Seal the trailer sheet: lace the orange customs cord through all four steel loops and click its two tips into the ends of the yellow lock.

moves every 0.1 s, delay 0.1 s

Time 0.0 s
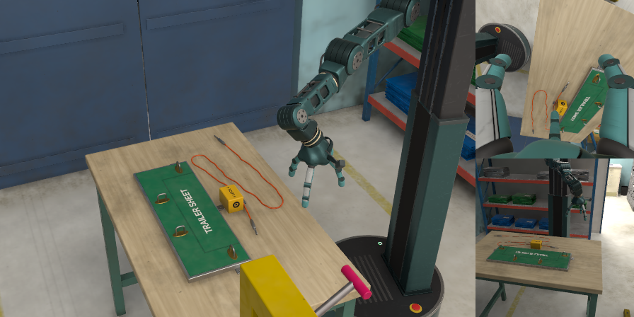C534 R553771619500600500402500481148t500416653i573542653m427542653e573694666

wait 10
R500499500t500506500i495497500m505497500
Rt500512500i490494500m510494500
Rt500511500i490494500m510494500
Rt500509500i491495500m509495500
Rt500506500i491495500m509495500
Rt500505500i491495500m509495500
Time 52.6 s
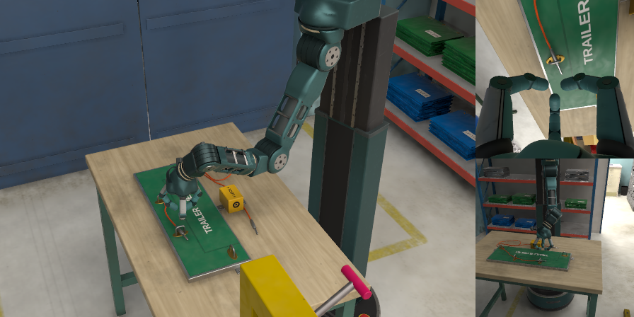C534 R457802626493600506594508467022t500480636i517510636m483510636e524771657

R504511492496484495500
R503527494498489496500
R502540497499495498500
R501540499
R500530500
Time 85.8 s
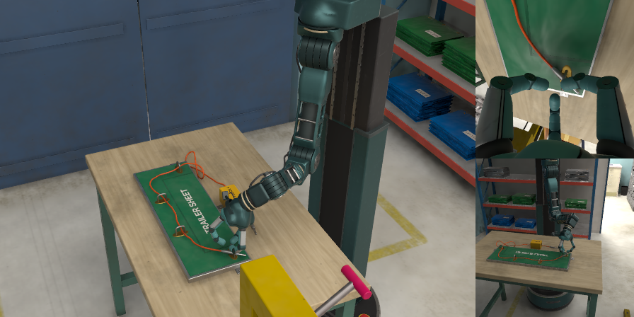C534 R493818608475596488597523490022t500481636i517510637m483510637e551783671

R509501501494515494500
R509501501494516493500
R509501501494516493500
R509501501494516493500
R509500500493515494500
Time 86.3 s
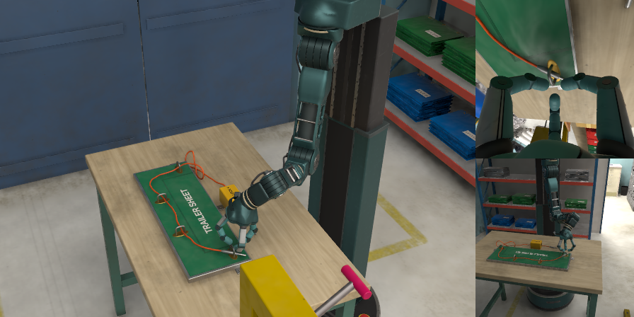C534 R498819608483597483591509460022t500481636i517510637m483510637e550782669

R508500500493515494500
R509501501494515493500
R509501501494516493500
R509501501494515494500
R508500501494514494500
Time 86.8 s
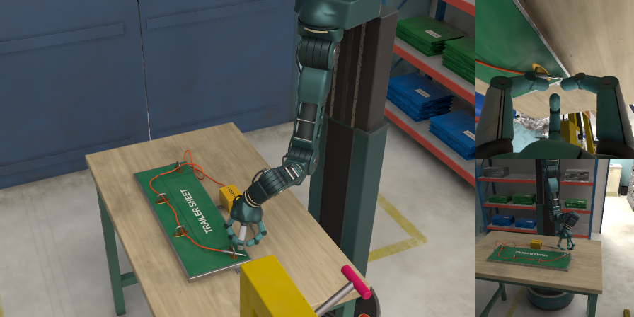C534 R503819608488596474575492434022t500481636i517510637m483510637e550782668

R507500501495512495500
R504500500497508497500
R502501500
R500500500500500499500
R500500500
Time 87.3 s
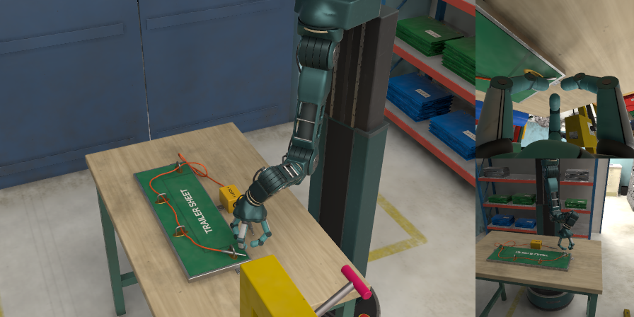C534 R506819608490595471565485426022t500481636i517510637m483510637e550782669

hold
hold
hold
hold
hold
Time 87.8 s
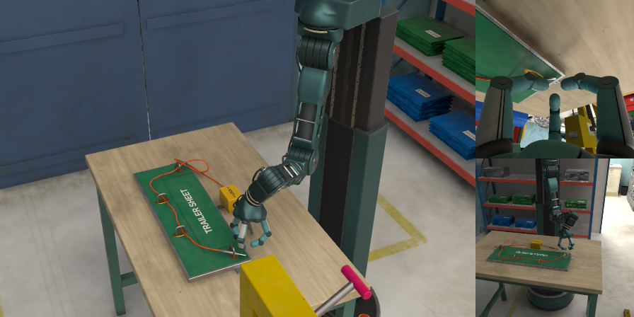C534 R506819608490595471566484426022t500481636i517510637m483510637e549782669

hold
R500501500
Re501496502
Re501492503
Re502490504
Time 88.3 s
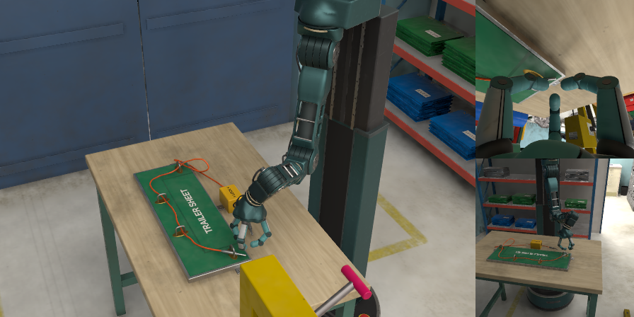C534 R505819608490595471566484426022t500481636i517510637m483510637e550781669

Re502488504
Re502486504
Re502483504
Re502482504
Re502480504
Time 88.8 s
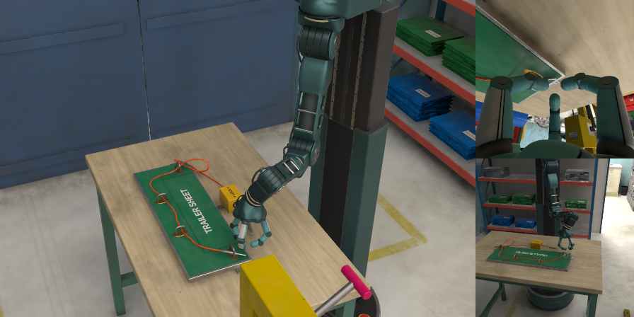C534 R506820608490595471566484426022t500481636i517510637m483510637e550772671

Re502479503
Re501479502
Re501480502
Re501480501
Re500479501
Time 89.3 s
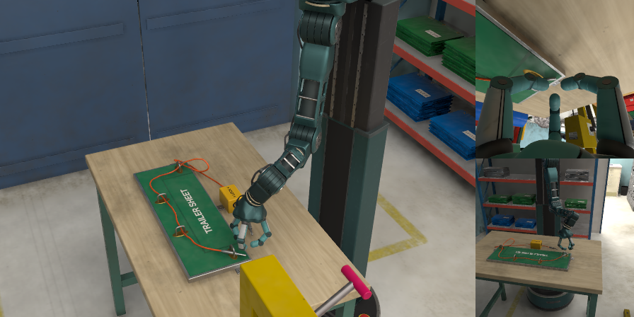C534 R505820608490595471566484426022t500481636i517510637m483510637e551764671

Re500481500
Re500484500
R500499500e500487500
Re500490500
hold
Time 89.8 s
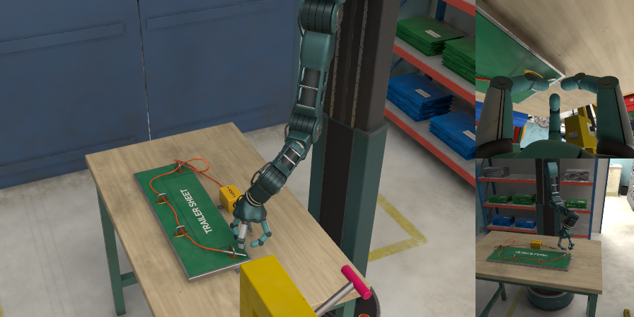C534 R506819608490595471566484426022t500481636i517510637m483510637e551753671

hold
hold
hold
R500500500500501500500
R500503498504505498500
R499505496509509495500
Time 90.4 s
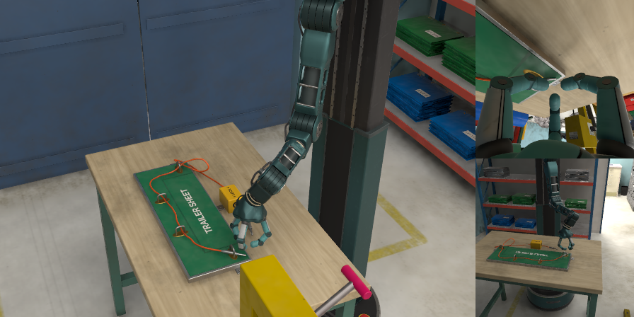C534 R506820608490595472565485425022t500481636i517510637m483510637e551753671

R499507494512512494500
R499508495512513494500
R499508495512512494500
R499508496511511494500e479474459
R499510497508508495500
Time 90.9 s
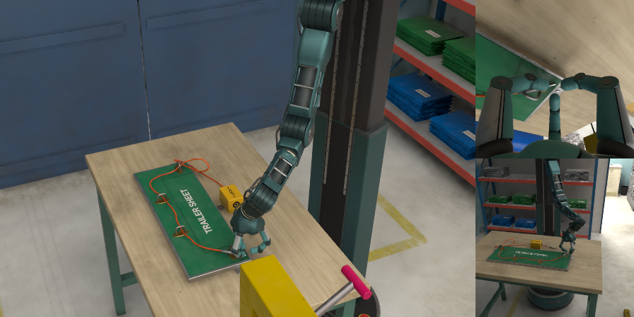C534 R505824606497600495544497410022t500481636i517510637m483510637e541744649

R500511499505505497500
R501508501
hold
hold
hold
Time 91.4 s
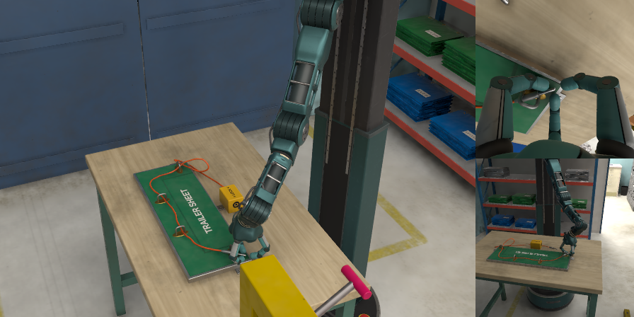C534 R505828606500600500540500408022t500481636i517510637m483510637e537738642

hold
hold
Rt500503500i497499500m503498500
Rt500505500i496497500m505497500
Ri496497500
Rt500504500i495497500m505497500
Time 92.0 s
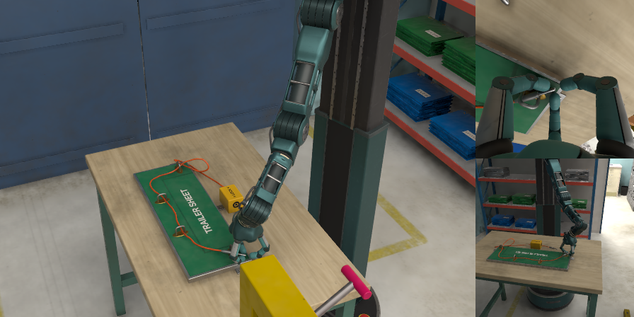C534 R505828606500600500540500408017t500483636i515509637m485509637e537738642

Rt500504500i495497500m505497500
Rt500504500i495497500m505497500
Rt500504500i495497499m505497499
Rt500499500i495497500m500500499
Rt500501499i499500499m502499498
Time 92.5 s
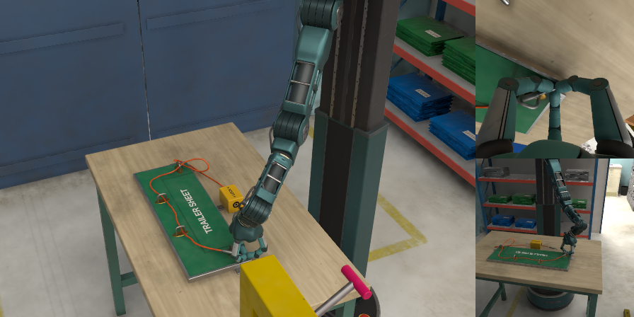C534 R505828606500600500540500408004t500489637i508505637m491505638e537738642

Rt500504497i497498497m506497496
R501500501i497498496
R508499503500497500500t500505497i496498497m507496496
R516497507500493500500
R518498512500488500500
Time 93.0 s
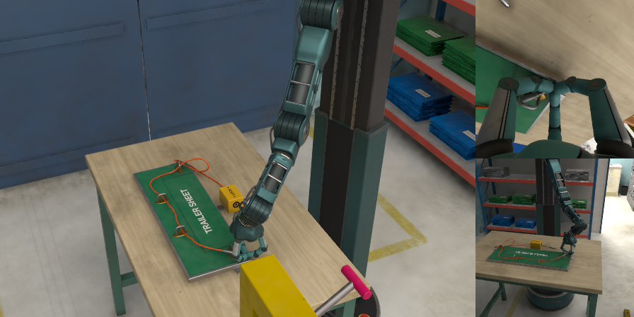C534 R507827606500600500541500409002t500489637i506503635m492505637e538740644

R515499515500483500500i496497497m507496495
R514500516500481500500
R514500517500480500500
R518501520500481500500
R522503524500482500500
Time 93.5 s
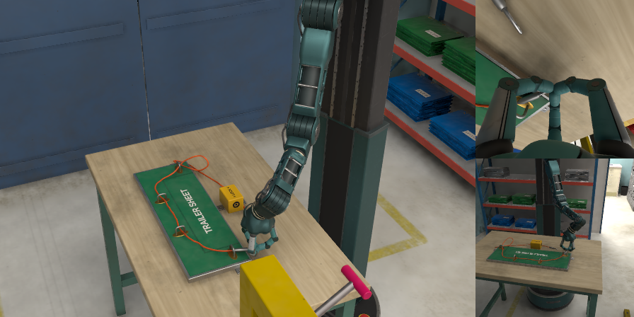C534 R515827614500600500566500425001t500489637i506503635m492505637e548749660

R526505526500485500500
R528506527500487500500
R529506526500489500500
R528506526500491500500
R525506523500492500500
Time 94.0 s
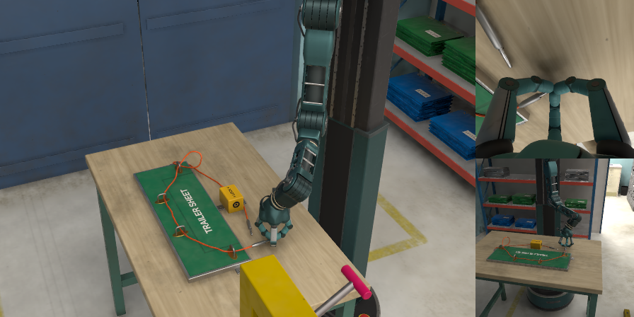C534 R530829628500600500585500447001t500489637i506503635m492505637e557754683

R520505519500494499500i497498497m506496496
R512503511500497499500t500503498i498499498m505497497
hold
hold
hold
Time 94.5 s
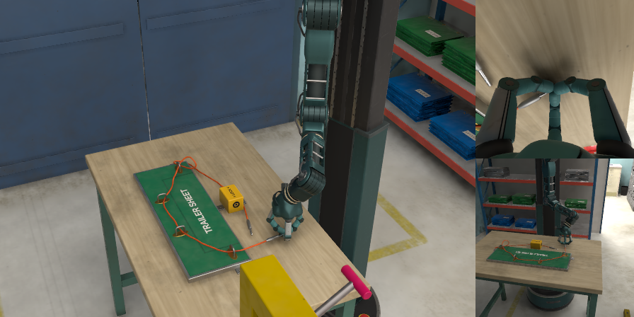C534 R537831635500600500588500453001t500489637i506503635m492505637e558754690

R500499500t500502499i499499499m502498498
Rt500501500i499500500m501500500
Rt500499500i501501500m499500500
Rt500498500i502501500m499501500
Rt500497500i503501500m498501500
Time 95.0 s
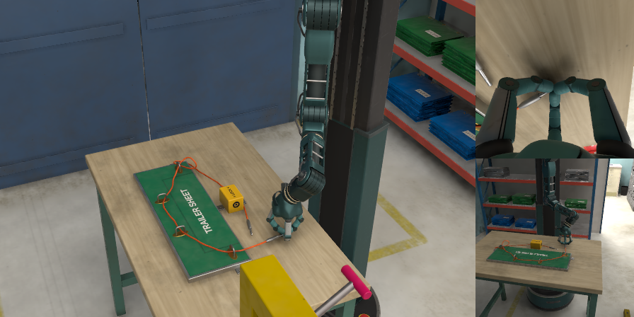C534 R537831635500600500588500453003t500489637i506504636m491505638e558754690

R500498500t500497500i503502500m497502500
R498490501500501501500t500492499i509505500m492504499
R494483503501503501500t500491499i511506501m491505499
R485486508503509503500t500494500
R477493512505514504500
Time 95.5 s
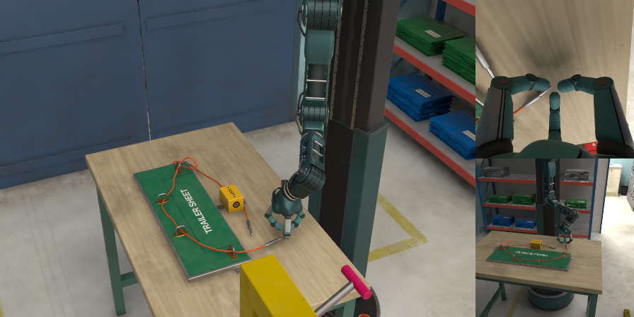C534 R536827636499600501587501451019t500480636i514508635m485509637e559754691

R473498513505517505500
R473500513505517505500
R473500514506517505500
R473499514506517505500
R473499514506517506500
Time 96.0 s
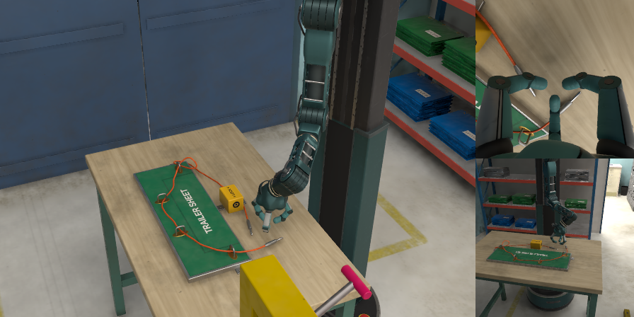C534 R522825643493599511569513429028t500478637i519511637m481511637e558754685

R473499514505517506500
R475499512505516505500
R480499510504513504500
R488500506503507502500
hold
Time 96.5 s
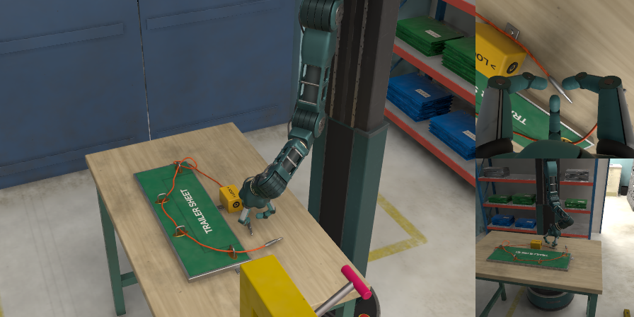C534 R509825650489597522544524414028t500478637i519511637m481511637e553753677

hold
R501499500500500501500
hold
hold
hold
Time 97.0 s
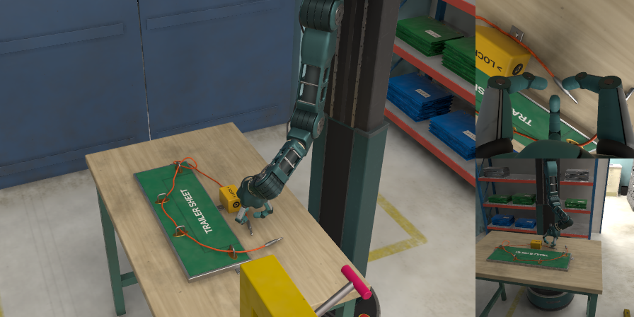C534 R508825651488597523542526413028t500478637i519511637m481511637e552753677

R499508499500506500500
R499515499500510500500
R499517499500509500500
R499514499
R500508500
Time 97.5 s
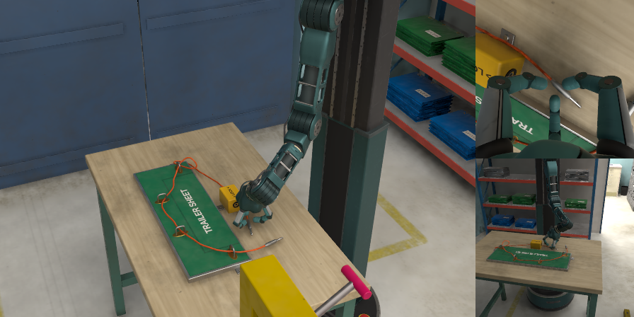C534 R507830650491596525533526409028t500478637i519511637m481511637e549752672

R500503500
hold
hold
hold
Rt500506500i496497500m504497500
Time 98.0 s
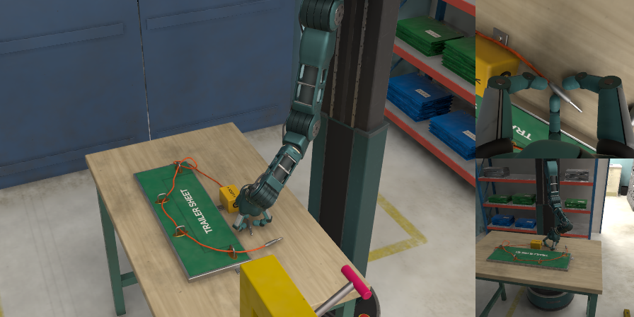C534 R507832650491597525533526409028t500478637i519511637m481511637e549752671

hold
Ri496497500m504497500
Rt500504500i495497500m505497500
Rt500504500
Rt500504500i495497500m505497500
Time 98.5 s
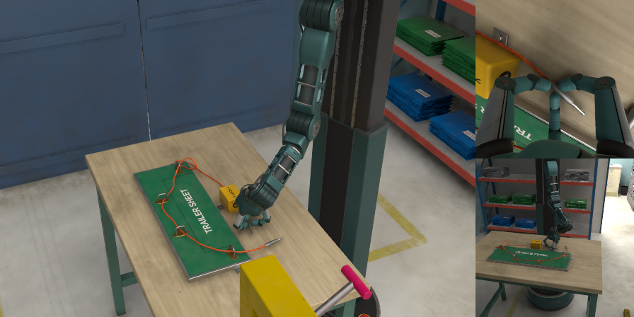C534 R507832650491597525533526409014t500485637i513508637m486508637e549752671

Rt500505499i500500499m500500499
R500500500t500506499i500500499m500500499
Rt500506499
Rt500505499
Rt500505499
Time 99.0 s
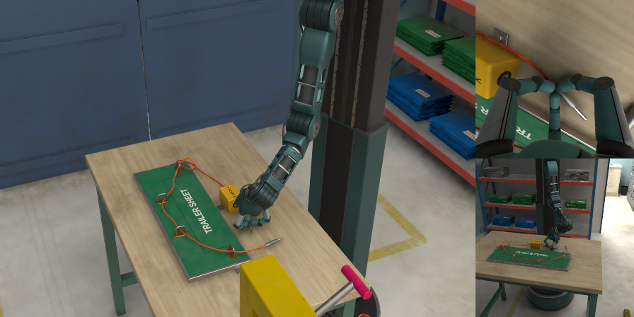C534 R507832650491597525533526409009t500491637i513508637m487507636e549752671

Rt500505500
Rt500505500
Rt500505500
R500496500499499500500t500502498i496498498m504498498
R500487499497495500500t500504496i491495494m509495495
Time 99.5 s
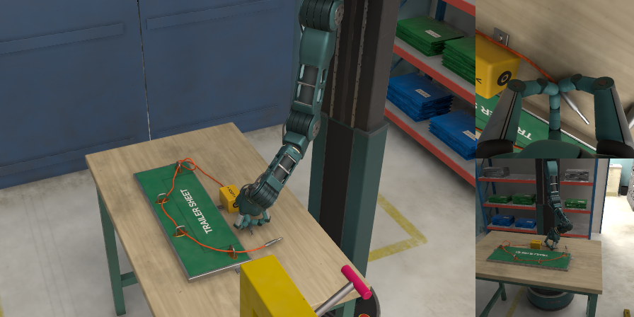C534 R507831650491597524533526409004t500498636i513508637m488507636e549752672

R500479500497492500500t500507493i486492490m513493491
R500475501496491500500i489493492
R501474504496491499500
R502474509497491499500
R502478519t500506495
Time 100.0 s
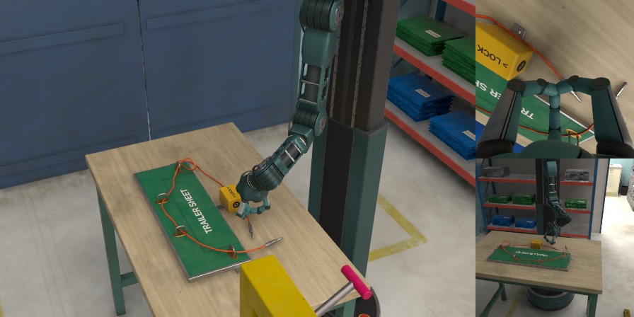C534 R508818651489598516547519414000t500498635i509505635m490506635e556754683

R503486531501500499500
R505494542503504499500t500503498i495497497m507496496
R505501548505507499500t500499500i501500500m502499499
R506504551507508498500
R506505551507509498500t500499500
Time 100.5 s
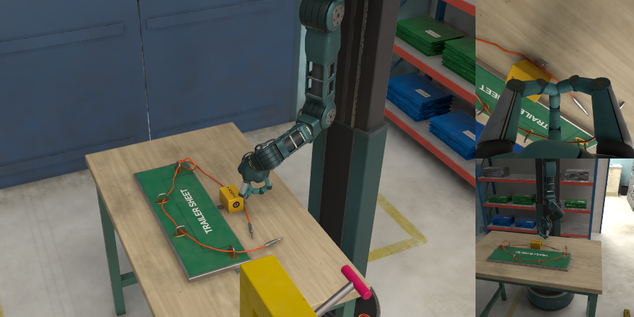C534 R509815671492598520543522412001t500497636i510506635m490506636e563754693

R506505551507509499500
R505505551507509499500
R501505549506508499500
R492506547506506500500
R479508538506503502500i498499499
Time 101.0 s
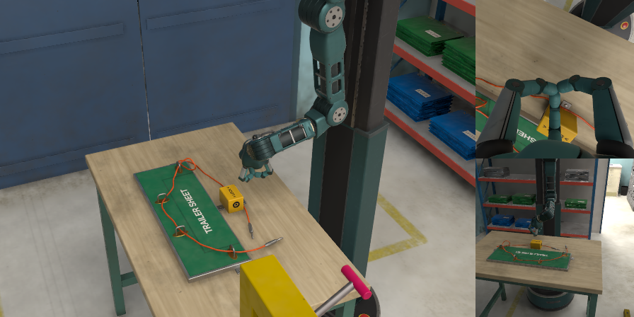C534 R511818698499595532530531410002t500496636i511506635m490506636e572753696

R465509525504498503500
R456509514502494504500m502499499
R452508507501493505500
R452508504501492505500
R453508502501492505500
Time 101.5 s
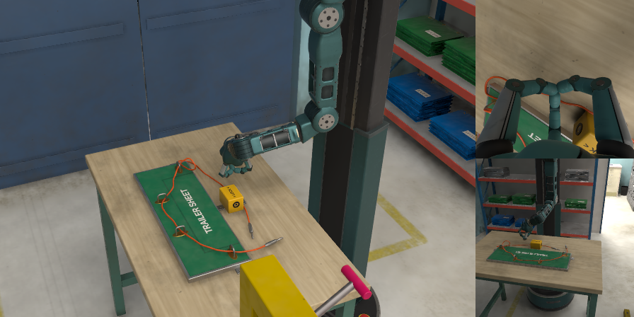C534 R489823708491593536534537413002t500496636i510506635m490506636e561754688

R465508497501493505500
R483506488
R497504485
hold
R501501498
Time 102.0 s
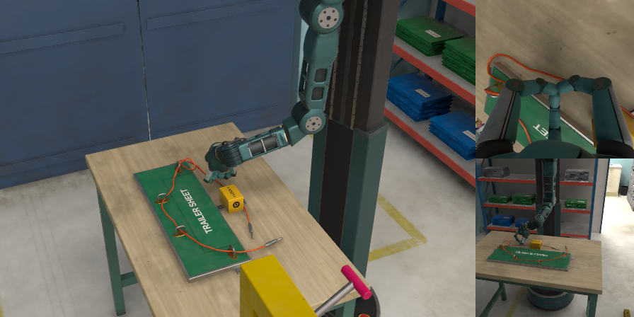C534 R480826705484592536538539416002t500496636i510506635m490506636e554754686

hold
R500500500
hold
hold
hold
R500499500t500496500i501500500m499500500
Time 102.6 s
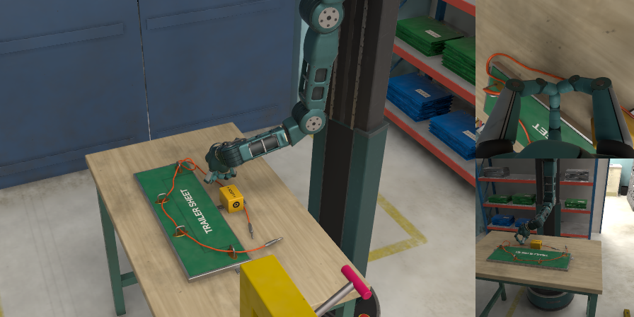C534 R480826704484592536538539416002t500496636i510506635m490506636e554754686

Rt500487502i505503501m494503501
Rt500483501i508505501m491505501
Rt500485501
R500498500
R500488500t500497500i502501500
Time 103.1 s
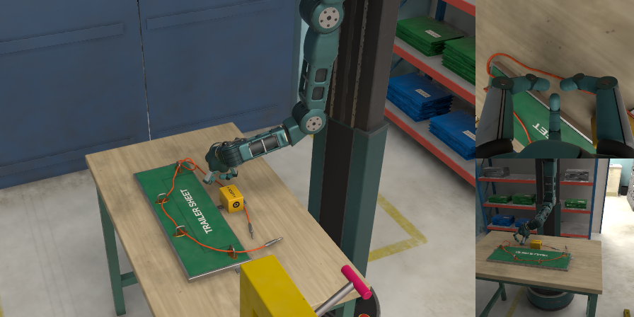C534 R480825704484592536538539416023t500480637i517510636m483510636e554754686

R502477497500499500500i501501500
R508473484499497500500
R515476470499495501500
R521487459498494501500
R523497452498494501500
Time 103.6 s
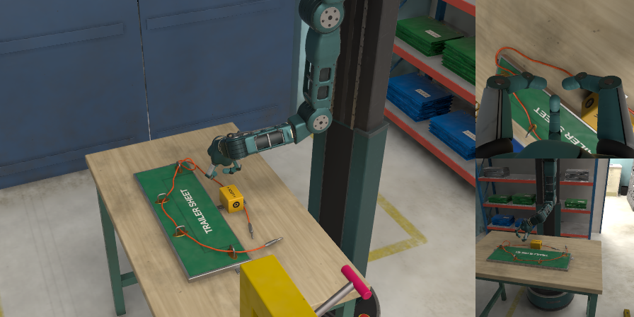C534 R484814696481592534542539418028t500477637i519511636m481511637e561754689

R524502450498493500500
R524503449498493500500
R524503450497493500500
R525503449497493500500
R525503449497493500500
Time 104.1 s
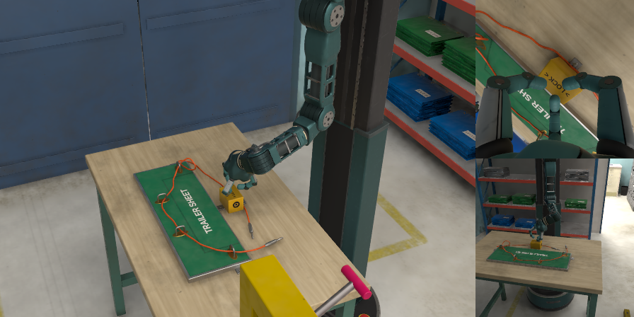C534 R497815670476593528551536422028t500477637i519511636m481511637e560754690

R524504449497493500500
R522509454498497500500
R518515460498502500500
R510521475498508500500
R503522490499511499500
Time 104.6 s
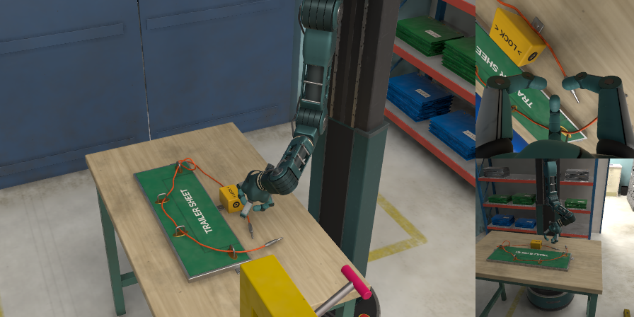C534 R508820646474593524554535423028t500477637i519511636m481511637e554753677

R500515499500509499500
hold
hold
hold
R499500499 B499500500
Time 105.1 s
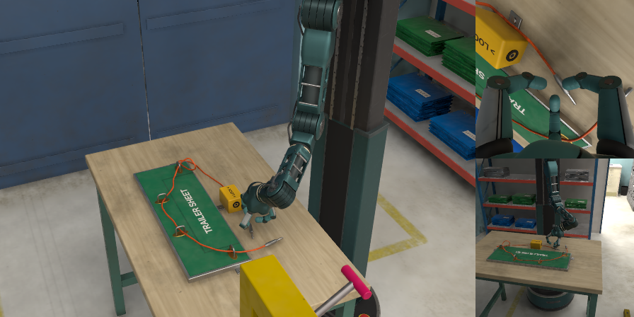C534 R509825645477594526546534418028t500477637i519511636m481511637e553753673

R497500496 B497500500
R495500494 B493500499
R493499494 B490500499
R492499493 B488500499
R492499492 B487500499
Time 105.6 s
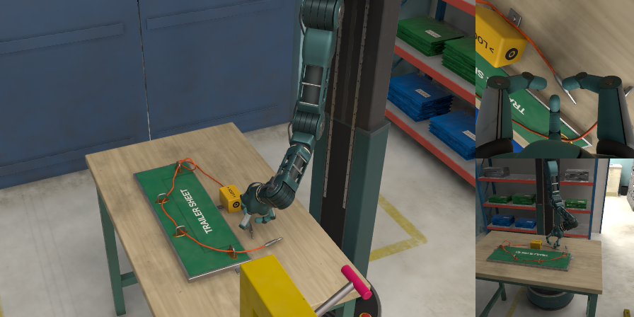C534 R508825645477594526546534418028t500477637i519511636m481511637e553752672

R491500490 B486500498
R491500490 B487500498
R493500492500499500500 B489500499
R495500495 B492500499
R497500497
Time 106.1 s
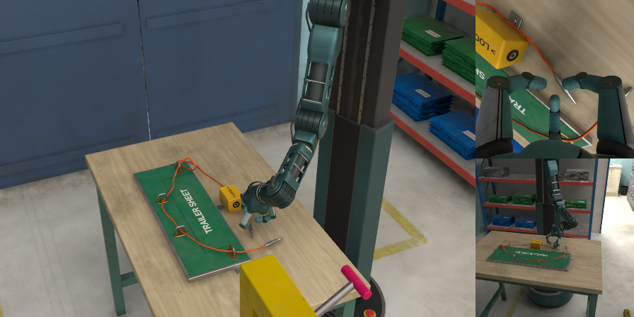C534 R509825645477594526546534418028t500477637i519511636m481511637e555751671

hold
hold
R500501499
hold
hold
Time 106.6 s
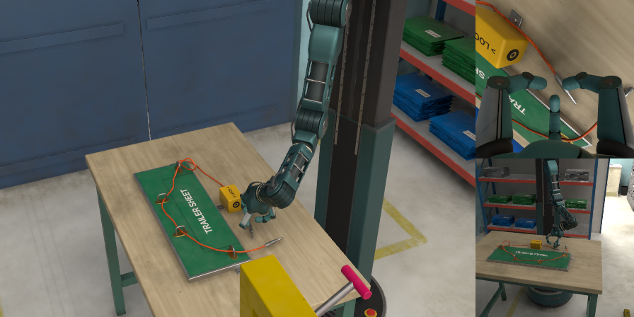C534 R508825645477594526546534418028t500477637i519511636m481511637e555750671

hold
hold
hold
R499503500500507500500
R499506500500514500500
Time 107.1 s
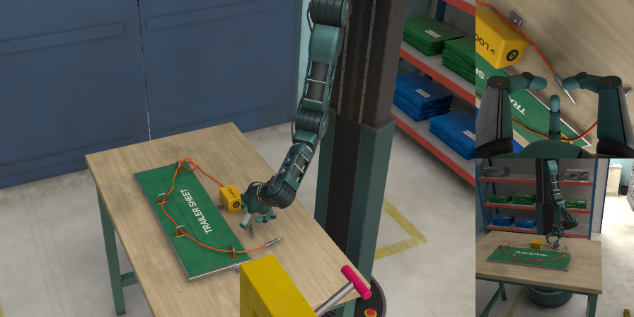C534 R509825645477594526546534418028t500477637i519511636m481511637e555750671

R499508500500518500500
R500509500500518500500
R499511500500513500500
R500513500500508500500
R500509500500504500500
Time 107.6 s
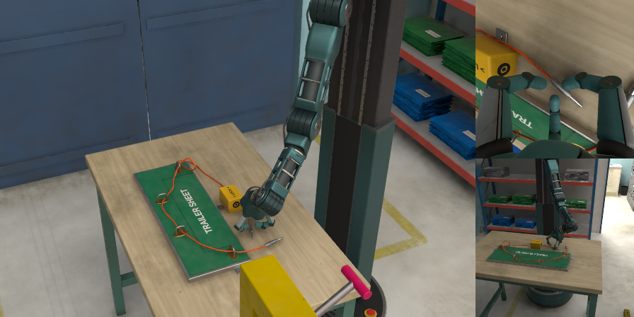C534 R509829645484594531523534409028t500477637i519511636m481511637e547745660

hold
hold
R500500500
Ri501501501
hold
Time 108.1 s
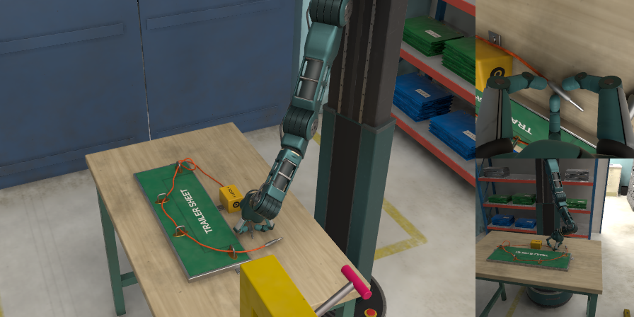C534 R509831646486594532519534408028t500477637i519511636m481511637e545743657

hold
Rt500506500i497498501m505497500
hold
Ri496498501
Rt500504500i496498500m505497500
Rt500499500i495497500m505497500
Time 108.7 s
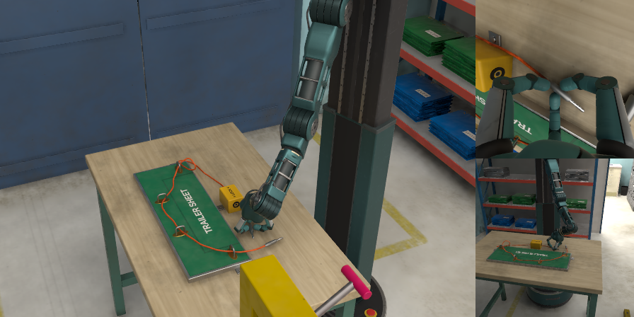C534 R509831645486594532520534408018t500483637i515509637m486508637e545743657

Ri495497500m505497500
Rt500500499i500500499m501499499
Rt500504498i496498496m505497496
Rt500508496i491495493m509495492
Rt500509495i488493491m512493490
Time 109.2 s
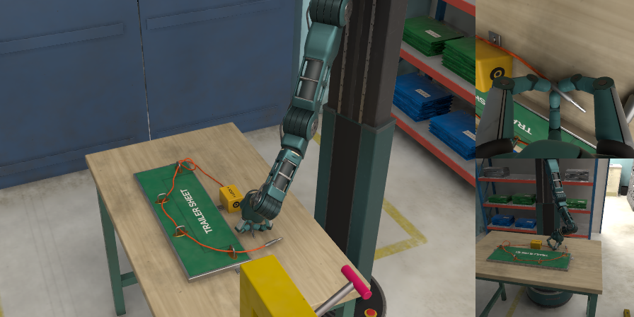C534 R509831646486594532520534408012t500485635i513508636m489507637e545743657

R501498501i488493491
R503493504499499500500t500503499m512493490
R507490510497497500500t500501500
R512490517496495499500
R515490522495494499500
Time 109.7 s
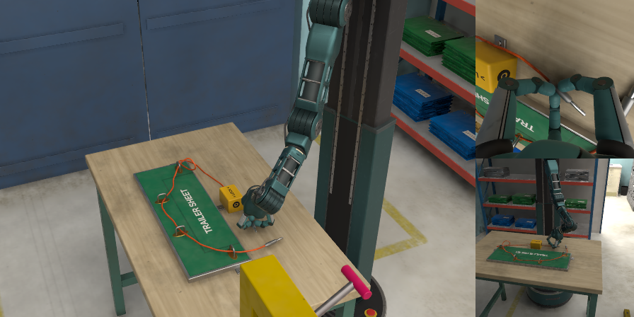C534 R511829648485595529522532408007t500492631i513507636m489506637e549747664

R517489524494493499500
R519487529494492500500
R521486534493491499500
R515487540495492499500
R504490547499495500500
